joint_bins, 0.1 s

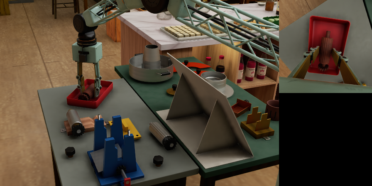R joints 64 72 46 0 63 -118, 506 -957 35, 0 0 -100, -81 59 0, 60. Torso joints 160. Base. Camera 811 558 756, -31 -85 -43, -94 34 1

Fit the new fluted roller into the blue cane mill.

128 126 128 128 131 128 87 128 128 128 128
